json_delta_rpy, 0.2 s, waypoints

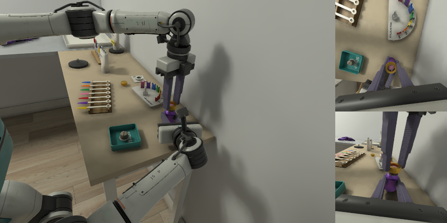R 595 109 21, 19 94 -29, 98 -20 0, 32. L 594 99 84, 0 0 -100, 93 38 0, 40. Base. Camera 333 -380 437, 38 72 -58, 91 -40 10

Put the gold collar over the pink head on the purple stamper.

{"right": {"position": {"x": -0.3, "y": 0.2, "z": -0.1}, "grip": 0.00}, "left": {"position": {"x": -0.4, "y": 0.3, "z": -4.5}, "rotation": {"roll": 0.0, "pitch": 0.0, "yaw": 2.0}, "grip": 0.24}}
